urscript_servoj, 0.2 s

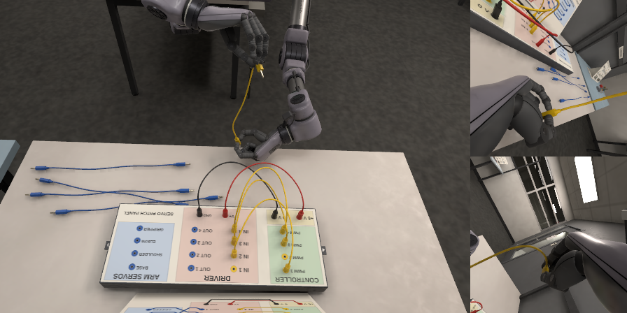R joints 77 -9 64 59 -86 -67, 710 20 429, 51 52 -68, -16 84 52, 4, tips 15 37 124, 21 57 127, 5 55 125, -11 49 122, -29 50 109. L joints 44 -5 60 59 -82 38, 644 -7 78, -37 -91 -15, -84 26 47, 0, tips 15 -34 108, 22 -55 109, 5 -45 62, -12 -43 55, -28 -40 51. Torso joints 354. Base. Camera 1286 -33 839, -61 3 -79, -1 100 4
servoj([1.3437, -0.1505, 1.1175, 1.0375, -1.4986, -1.1657]) # right
rq_move(244) # right
set_thumb([0.015, 0.037, 0.124]) # right
set_index([0.021, 0.057, 0.127]) # right
set_middle([0.005, 0.055, 0.125]) # right
set_ring([-0.011, 0.049, 0.122]) # right
set_little([-0.029, 0.050, 0.109]) # right
servoj([0.7763, -0.0904, 1.0392, 1.0260, -1.4268, 0.6563]) # left
rq_move(254) # left
set_thumb([0.015, -0.034, 0.108]) # left
set_index([0.022, -0.055, 0.109]) # left
set_middle([0.005, -0.045, 0.062]) # left
set_ring([-0.012, -0.043, 0.055]) # left
set_little([-0.028, -0.040, 0.051]) # left
set_torso([0.354])
set_base([0.000, 0.000, 0.0000])

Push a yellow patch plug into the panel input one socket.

servoj([1.3500, -0.1531, 1.1097, 1.0374, -1.4966, -1.1709]) # right
rq_move(255) # right
set_thumb([0.018, 0.053, 0.118]) # right
set_index([0.020, 0.041, 0.121]) # right
set_middle([0.005, 0.051, 0.123]) # right
servoj([0.7720, -0.0930, 1.0416, 1.0241, -1.4205, 0.6590]) # left
set_thumb([0.015, -0.033, 0.108]) # left
set_index([0.022, -0.056, 0.109]) # left
set_little([-0.027, -0.040, 0.051]) # left
